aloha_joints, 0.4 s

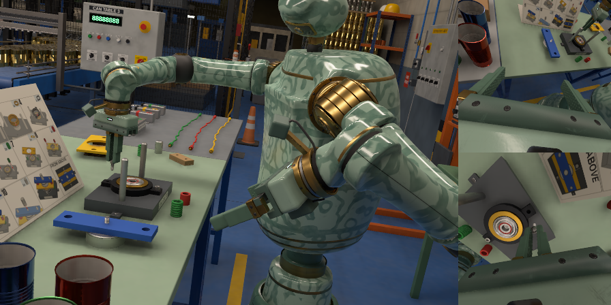R joints 96 26 -94 86 -124 103 -27, 531 -122 101, 0 0 -100, 81 -59 0, 10. L joints -39 49 73 119 -95 99 -67, 310 462 215, 59 -55 -59, -60 -79 14, 110. Torso joints 324. Base. Camera 466 1118 470, -19 -95 -25, -98 16 13
[-0.681, 0.857, 1.277, 2.077, -1.666, 1.733, -1.178, 1.00, 1.676, 0.460, -1.637, 1.499, -2.157, 1.804, -0.467, 0.09, 0.324, 0.000, 0.000, 0.000]

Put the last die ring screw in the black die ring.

[-0.681, 0.857, 1.277, 2.076, -1.665, 1.734, -1.179, 1.00, 1.653, 0.370, -1.650, 1.406, -2.154, 1.763, -0.545, 0.00, 0.324, 0.000, 0.000, 0.001]
